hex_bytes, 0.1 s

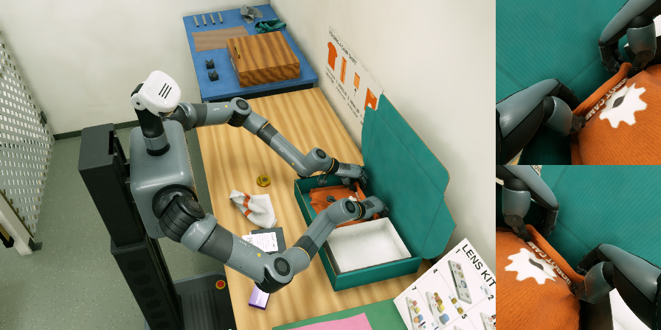R 387 1183 952, 33 93 17, 82 -37 43, 11, tips 17 34 123, 25 62 125, 6 62 125, -14 62 121. L 356 1183 1086, 37 93 -2, -93 37 4, 9, tips 17 -36 123, 25 -62 124, 6 -61 125, -14 -60 121. Base. Camera 1214, -4 69 72, 100 6 0

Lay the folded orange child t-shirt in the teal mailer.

800800800800800800D338057F280E800800800800800800800800800800800800800800800D64800800800800800800800800800800800800800800800
